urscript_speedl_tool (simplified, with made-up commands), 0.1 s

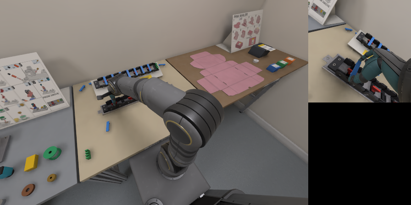R -230 464 389, -19 98 -9, -46 -1 89, 35, tips 13 6 105, 13 70 105, 5 37 54. Base. Head -27 52. Camera 1375, 0 78 62, 100 0 0

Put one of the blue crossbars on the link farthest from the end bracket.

speedl(in_tool([-0.004, -0.001, 0.030, 0.00, 0.00, 0.00]), a=5)
rq_move(192)
set_thumb([0.000, 0.000, 0.000])
set_index([0.000, 0.000, 0.000])
set_middle([0.000, 0.000, 0.000])
set_base([0.000, 0.000, 0.00])
set_head([0.00, 0.00])
